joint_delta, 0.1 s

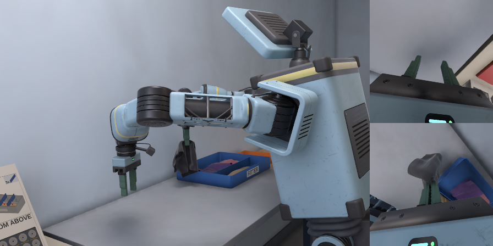R joints 100 10 -78 53 -97 97 -12, 597 -92 204, -3 3 -100, 81 -58 -4, 3. L joints 119 53 -122 91 -80 71 -130, 499 369 134, 0 0 -100, -28 96 0, 51. Torso joints 496. Base. Camera -451 1272 534, 60 -78 -14, -79 -60 -5

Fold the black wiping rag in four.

R496501507500503495584501 B500500500
